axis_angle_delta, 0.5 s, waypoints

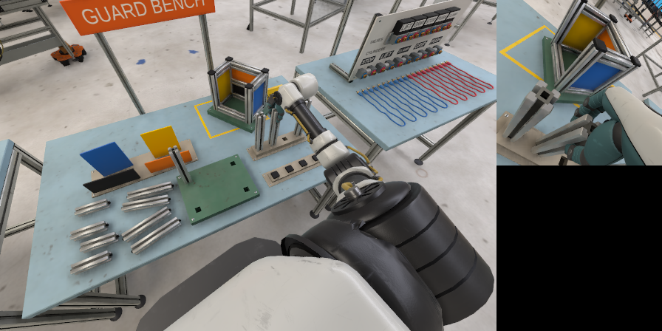R 517 -511 195, 0 0 -100, 99 -17 0, 24, tips 15 25 124, 23 64 125, 6 64 125, -10 40 58, -21 40 53. Base. Head -35 55. Camera 51 -47 766, 47 -33 -82, -57 -82 0

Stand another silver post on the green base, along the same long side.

position: -0.8 0.7 3.4; rotation: -0.08 -0.90 0.42 0.1; gripper: 0.9; thumb: 0.2 1.9 -0.5; index: -0.1 -1.0 -0.3; middle: -0.1 -0.9 -0.4; ring: 0.0 0.1 -0.1; little: 0.0 0.2 -0.2
base: 0.0 0.0 0.0
head: 0.1 0.0
